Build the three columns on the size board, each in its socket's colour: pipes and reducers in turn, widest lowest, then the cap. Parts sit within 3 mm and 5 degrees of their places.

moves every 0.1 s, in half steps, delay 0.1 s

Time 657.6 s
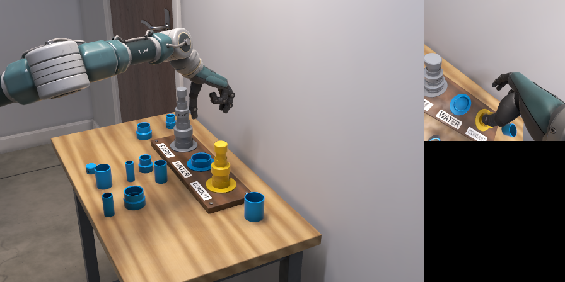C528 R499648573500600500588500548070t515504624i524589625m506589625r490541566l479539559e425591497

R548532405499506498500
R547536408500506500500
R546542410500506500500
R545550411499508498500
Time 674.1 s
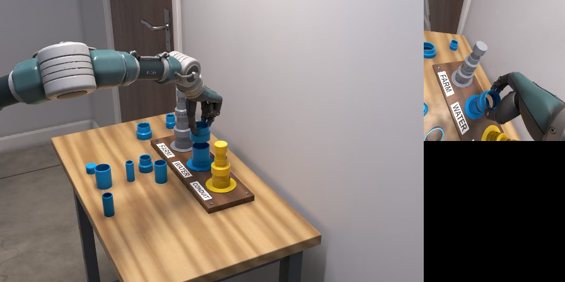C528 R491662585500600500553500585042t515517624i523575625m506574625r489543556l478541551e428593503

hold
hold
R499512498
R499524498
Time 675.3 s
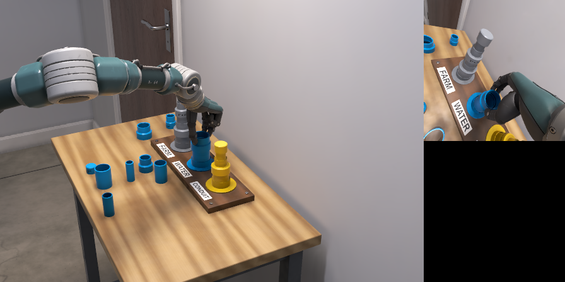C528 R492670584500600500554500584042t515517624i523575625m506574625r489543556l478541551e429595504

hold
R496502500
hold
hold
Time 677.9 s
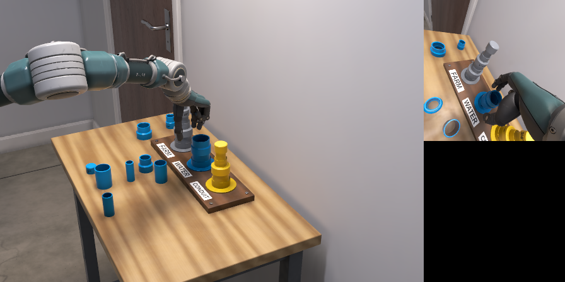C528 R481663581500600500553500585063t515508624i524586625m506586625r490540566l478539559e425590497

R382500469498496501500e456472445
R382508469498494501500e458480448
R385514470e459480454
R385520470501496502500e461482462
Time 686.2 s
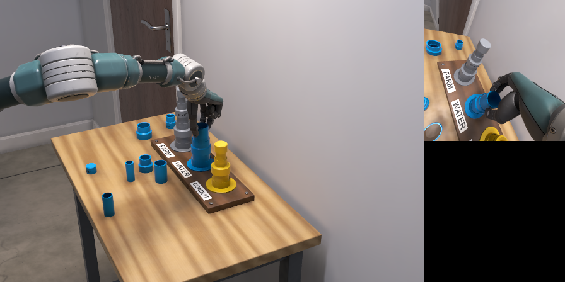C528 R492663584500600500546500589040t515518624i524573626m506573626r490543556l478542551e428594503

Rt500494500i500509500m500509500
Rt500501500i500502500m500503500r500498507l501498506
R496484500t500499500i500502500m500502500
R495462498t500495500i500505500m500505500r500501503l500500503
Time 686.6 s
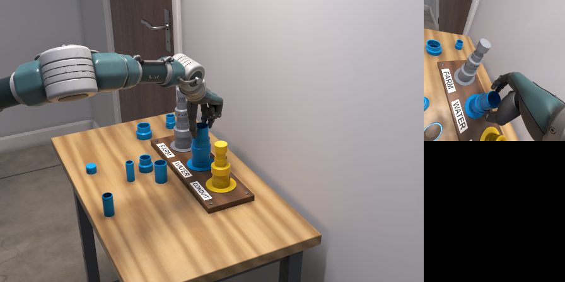C528 R492663584500600500546500589054t515512625i524581626m506581626r490541560l478540555e428594503

R480450484499504498500t500494500r500500502l500500502
R457454460500508500500r500500502e467464452
R437470439500516500500e455464431
R430490431500522500500r500499501l501500501e449470425
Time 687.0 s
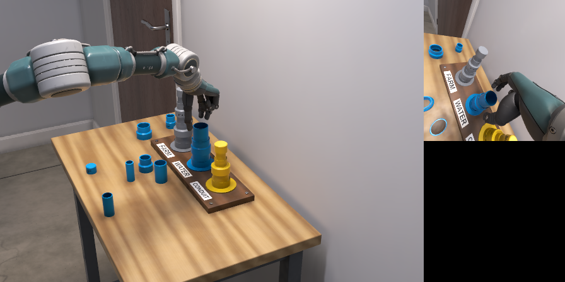C528 R488655581500600500549500587063t515508625i524586626m506586626r490541565l478539558e424589498

R428510432498526501500r500499501
R429522434498526501500
R432532435498526501500
R436538437498526501500e451462470
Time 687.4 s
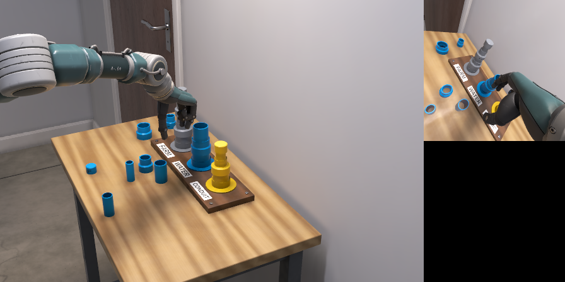C528 R474656566501600500563500577063t515508625i524586626m506586626r490540566l479539559e413582483

R446538448498524501500e458458491
R458530461500518500500e470464503
R474520478501512502500e484480504
R488508491
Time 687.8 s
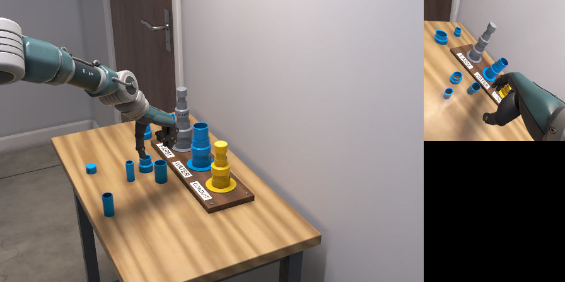C528 R463664555501600500575499566063t515508625i524586626m506586626r490540566l479539559e404574480

hold
hold
hold
B501504505
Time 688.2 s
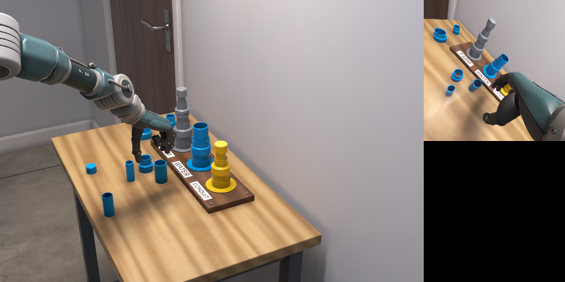C528 R462665553500600500576500564063t515508625i524586626m506586626r490540566l479539559e403573480

B504516519
B509531538
B512545555
B514553564
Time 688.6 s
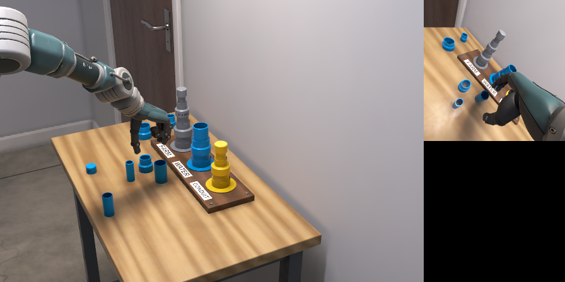C528 R459665571500600501572500570063t515508625i524586626m506586626r490540566l479539559e404572491

B513555566
B512551561
R498500492500500500500 B510541550
B507526533
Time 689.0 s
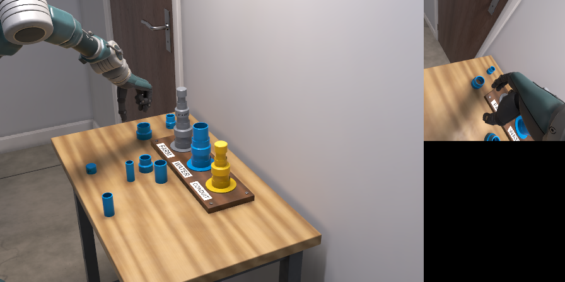C528 R442665619500600500558500582063t515508625i524586626m506586626r490540566l479539559e403572529

B502510514
hold
hold
hold
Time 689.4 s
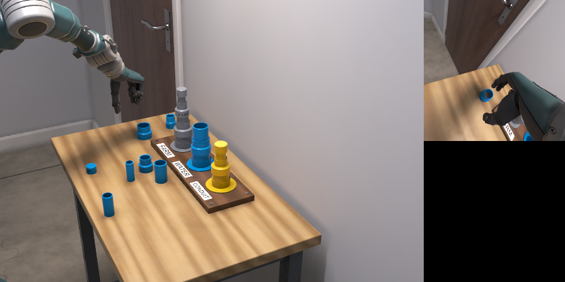C528 R437665627500600500554500584063t515508625i524586626m506586626r490540566l479539559e402573540

hold
hold
hold
hold
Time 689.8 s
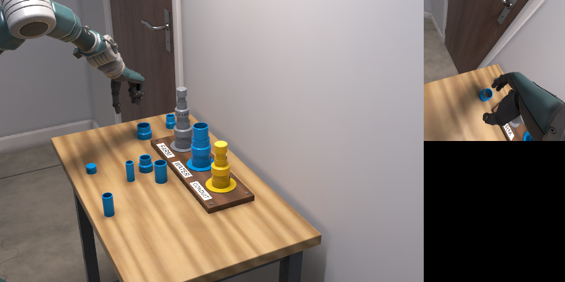C528 R437665627500600500554500584063t515508625i524586626m506586626r490540566l479539559e402573540

hold
R508510510
R521524521
R531536531
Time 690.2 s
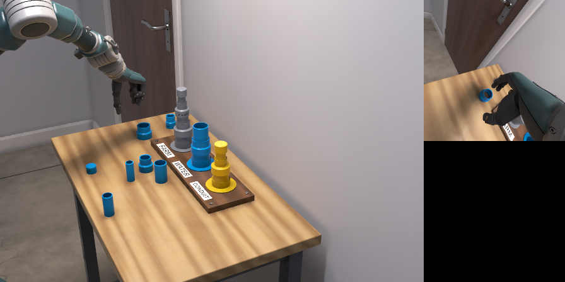C528 R439666628500600500554500584063t515508625i524586626m506586626r490540566l479539559e403573541

R535538535
R531532531
R522524522
R510512510
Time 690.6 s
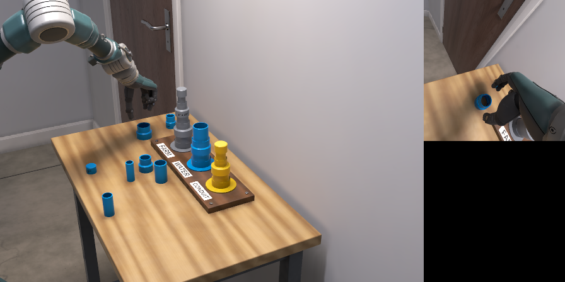C528 R446674635499600499554501584063t515508625i524586626m506586626r490540566l479539559e409578550

hold
hold
hold
R496524500t500502500i500498500m500497500e504500520
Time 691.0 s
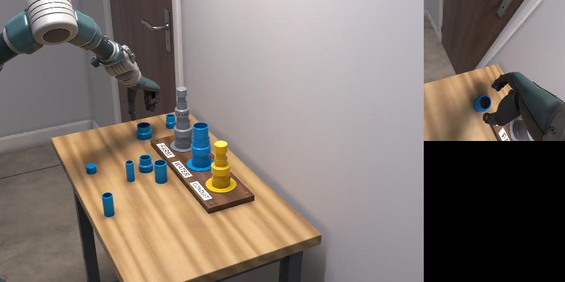C528 R447675636500600500554500584063t515508625i524586626m506586626r490540566l479539559e411580551

R496548500t500508500i500492500m500491500e512510530
R496558500t500511500i500489500m500488500
R497548499t500511500i500488500m500487500
R497528499t500510500i500494500m500494500
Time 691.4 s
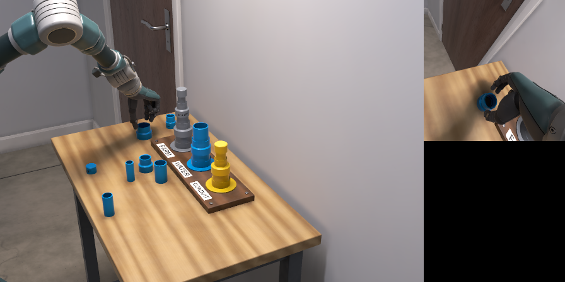C528 R447684636500600500554501584046t515516625i524577626m506576626r490540566l479539559e413582556

R497508499t500503500i500494500m500495500
Rt500499499i500498499m500498499
Rt501509497i499493498m500492497r500500499l500500499
Rt502522495i498490498m499489496r500500497l500500497
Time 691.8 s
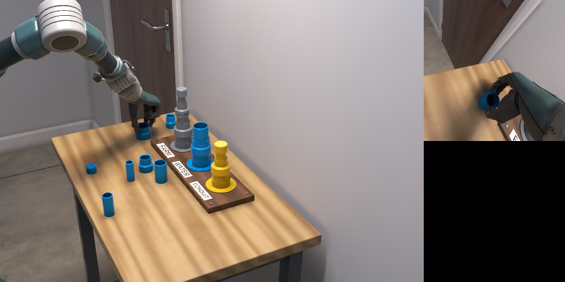C528 R447686636500600500554500584037t515519624i524571625m506571626r490540566l479539559e414585555

Rt502527492i498488497m499487495
Rt501523495i499490498m500489497r500500497l501501497
Rt501517496i499491498m500491497r500500497l501501498
Rt500515497m500491498l501501498
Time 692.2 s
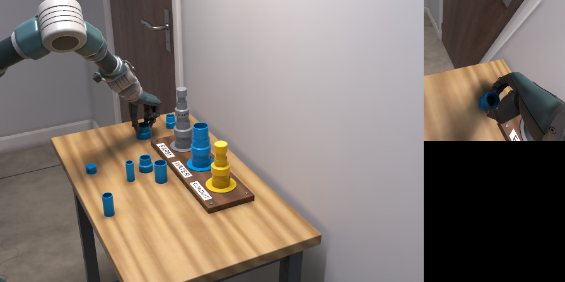C528 R447686636500600500554500584033t515522624i524570625m506570625r490540562l479540556e414585555

Rt500514498i499492499m500492498r500500497l500500498
R497494499t500512498i499494499m500493498l500500498
R496472497t501511498m500494498r500501497l500500498e486470508
R497444490t501510498i499496499m500495499l500501498e476462490
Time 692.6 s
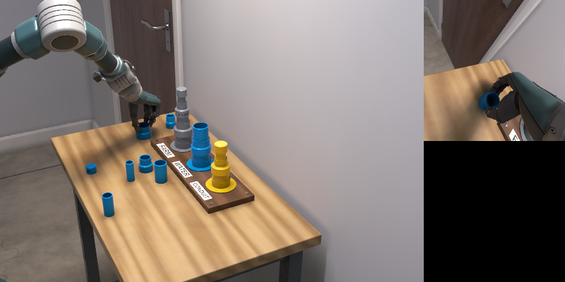C528 R447686636500600500554500584034t515521624i524569625m506570625r490540559l479540553e414585555

R499428466t500509499r500501498l500501498e473478439
R501428436m500496499r500501498e471502395
R502438412500500500500i500496499m500495498
R502448405t501510498r500501499
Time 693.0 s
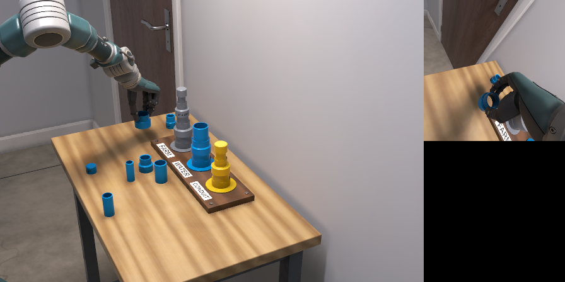C528 R448671627500600500554500584034t515520625i523569625m506570626r490541557l478541551e408579544

R508458402r500502499
R515460403t501511498i499496499
R528460407i499495499m500494499
R547456415499498498500t501512497i499494498m500494498
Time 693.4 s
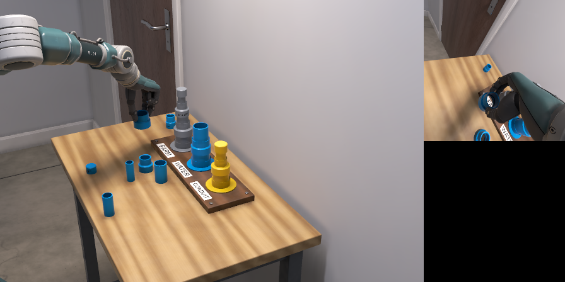C528 R451662606500600501555500584034t515521624i524570625m506570625r490543556l478541551e399584521

R567456426t501513497m500493498e489534463
R581456439i499494499e507536484
R592458456m500494498e527542503
R597460469t500512498e542552518
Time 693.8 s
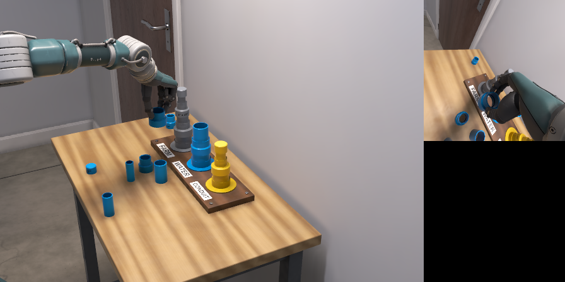C528 R465653591500600501554499584034t515521624i524569625m506570625r490543556l478541551e396590513

R600462474t500514498m500493498e550556529
R595468477t501515497i499492498m500492498e553558537
R578482480i499493498e545550537
R557496482t501514497
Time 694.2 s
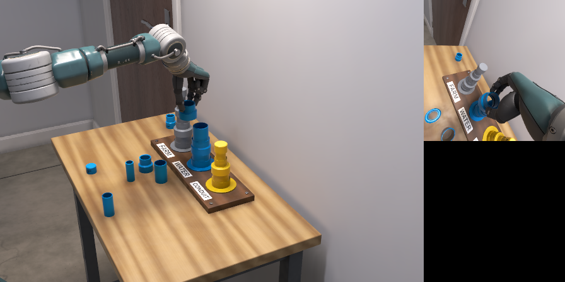C528 R485646586500600500554500584034t514521624i524569625m506570626r490543556l478541551e405601518

R530498488t501513498i499494499m500493498
Rt501510498i500495499m500495498
Rt500508499i500496500m500496499
hold
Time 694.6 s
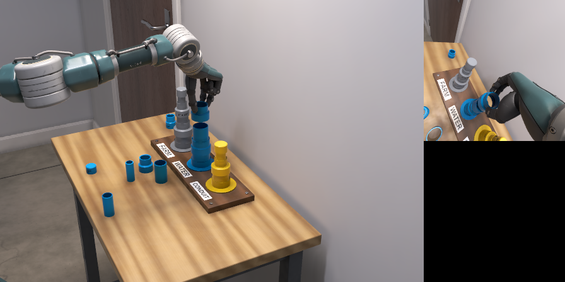C528 R491646584500600500554500584034t515520624i524569625m506570626r490543556l478541551e409605522

Ri499497499
Rt501508499
R496500500t501507499m500496499r499500501
hold
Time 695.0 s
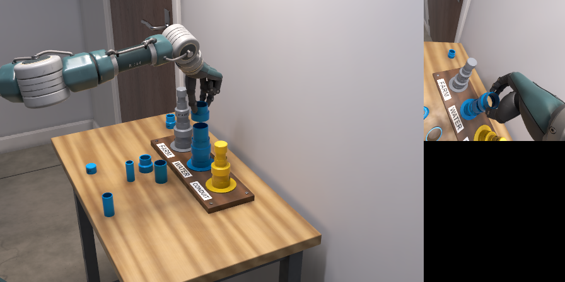C528 R491646584500600500554500584035t514520624i524570625m506570626r490543556l478541551e409605522

Rt501508498
R495498498t501509498i500496499
Rm500495498
Rt500510498i499495499m500494498r500500499
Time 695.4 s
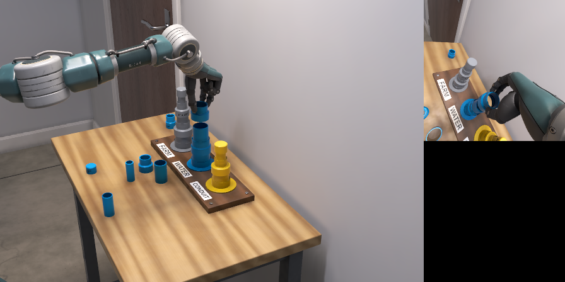C528 R491646584500600500554500584034t515520624i524570625m506570626r490543557l478541551e409605522

R495504498t500511498i499494499
R497516495t500512498
R499524494t501512498m500494498
R497522495
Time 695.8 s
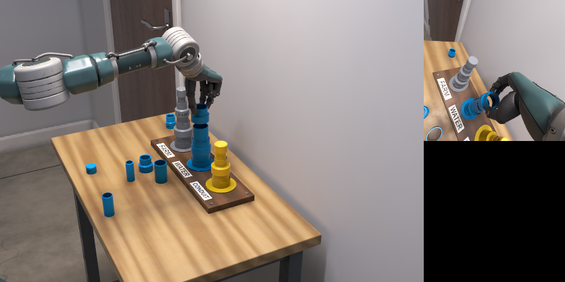C528 R491649583500600500554500584034t514521624i524569625m506570626r490543556l478541551e409606522

R495514498
R495510498
R496512500
R494514501
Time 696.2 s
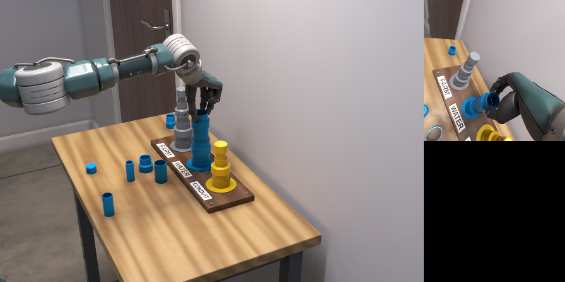C528 R492652583500600500554500584034t515520624i524569625m506570626r490543556l478541551e409608521

R494516501
R494516501
R494514501
R495508498
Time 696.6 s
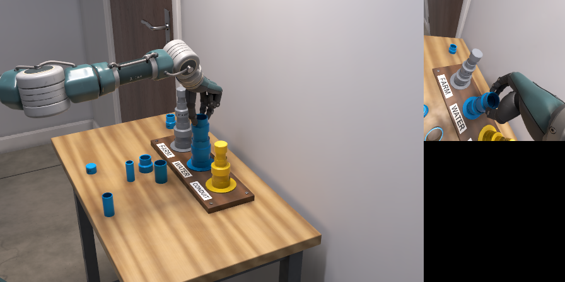C528 R491656584500600500554500584034t515520624i524569625m506570626r490543556l478541551e409610521

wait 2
Rt501511499i499495499m500495499
Rt500506499i500497499m500497499
R496498500t500501500i500499500m500499500
Rt500499500i500501500m500501500
